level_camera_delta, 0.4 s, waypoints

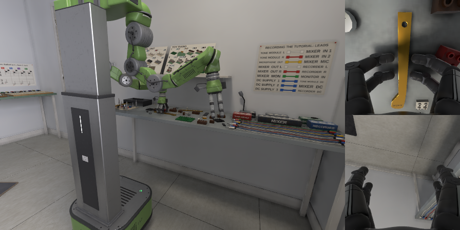R 214 166 735, 18 98 -9, 24 5 97, 126, tips 18 -74 147, 18 74 147, -18 74 147, -18 -74 147. L -82 330 1357, 0 100 0, 45 0 89, 28, tips 19 22 130, 18 -22 131, -18 -22 130, -18 22 131. Base. Camera 1107, 1 24 97, 100 -2 0

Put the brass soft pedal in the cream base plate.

R500500500500500500500i500500500m500500500r500500500 L500500500500500500489t500494500i500505500m500505500r500495500 B500501500
